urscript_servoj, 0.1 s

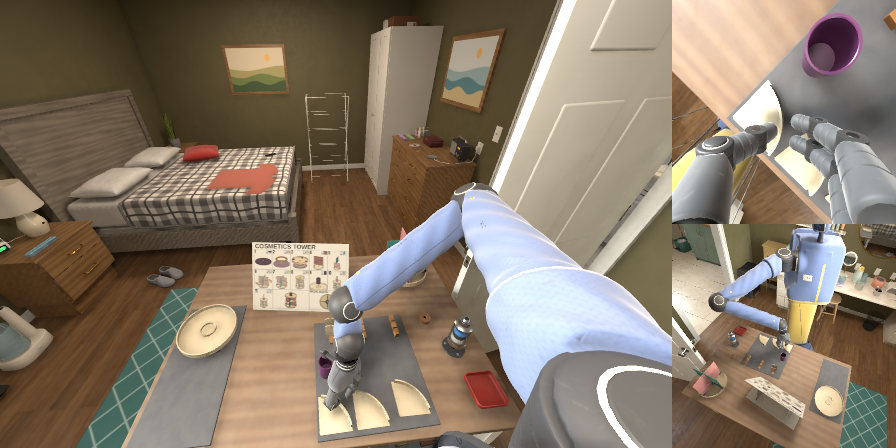R joints 80 46 -122 133 -59 -29 -124, 403 -201 72, -2 10 -99, 40 -91 -10, 16, tips 0 -20 177, 15 18 178, -15 18 178. Torso joints 879. Head -26 34. Camera 120 -62 915, 75 -35 -56, -43 -90 -2
servoj([1.3991, 0.7960, -2.1342, 2.3263, -1.0241, -0.5023, -2.1671])
rq_move(229)
set_thumb([0.000, -0.020, 0.177])
set_index([0.015, 0.018, 0.178])
set_middle([-0.015, 0.018, 0.178])
set_torso([0.879])
set_head([-0.4462, 0.5964])

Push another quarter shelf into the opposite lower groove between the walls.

servoj([1.3897, 0.7839, -2.1281, 2.3130, -1.0160, -0.4758, -2.1940])
rq_move(228)
